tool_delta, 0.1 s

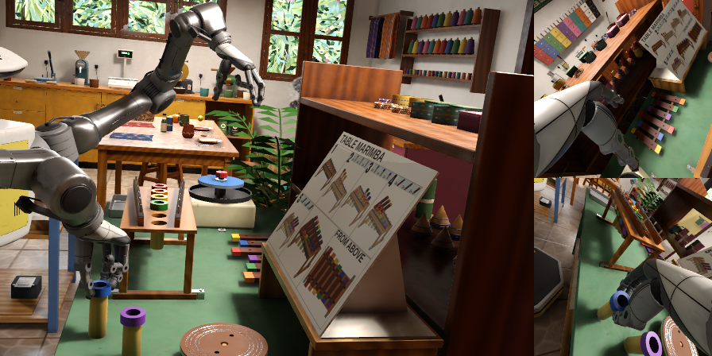R -268 422 918, 0 100 0, 38 0 93, 34, tips 14 25 134, 26 76 135, 7 76 135, -11 44 69. L -76 102 1469, 0 100 0, -95 0 32, 104, tips 9 10 133, 26 -112 135, 7 -113 135, -11 -43 71. Base. Camera 521, 2 21 98, 100 -9 0

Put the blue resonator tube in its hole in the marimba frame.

R500500494500500500485t500509498i499494499m500494498r500500497 L500500500i500500500r500500500 B500500500
